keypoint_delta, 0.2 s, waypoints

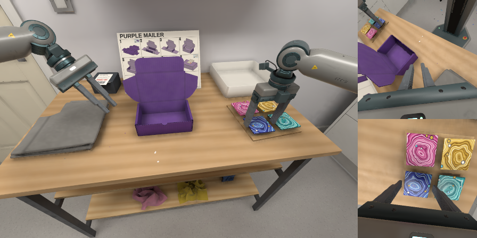R 325 419 443, 0 100 0, 99 0 16, 105. L -246 332 428, 56 81 -15, -53 22 -82, 25. Base. Camera 461, 0 67 74, 100 0 0

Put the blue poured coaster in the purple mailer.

R500507499500501501500501501 L500500500 B500500500
